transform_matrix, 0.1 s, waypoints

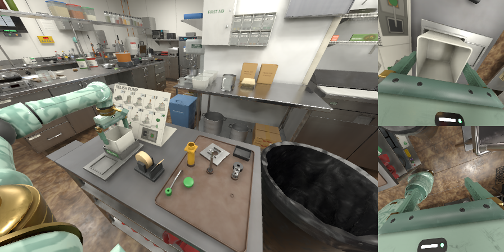R 355 -446 297, 0 0 -100, 0 -100 0, 110. L 393 601 116, 0 0 -100, -99 -12 0, 110. Base. Head 31 34. Camera 160 46 496, 71 43 -56, 52 -85 0
right matrix: 1.000 0.000 -0.001 0.355 0.000 -1.000 0.000 -0.446 -0.001 0.000 -1.000 0.297; gripper: 0.110
left matrix: 0.121 -0.993 0.003 0.393 -0.993 -0.121 0.001 0.601 0.000 -0.003 -1.000 0.116; gripper: 0.110
base: 0.000 0.000 0.000
head: 0.549 0.593

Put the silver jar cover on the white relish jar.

right matrix: 1.000 0.000 0.000 0.355 0.000 -1.000 0.000 -0.446 0.000 0.000 -1.000 0.297
left matrix: 0.124 -0.992 0.005 0.395 -0.992 -0.124 0.000 0.594 0.000 -0.005 -1.000 0.142
head: 0.547 0.593
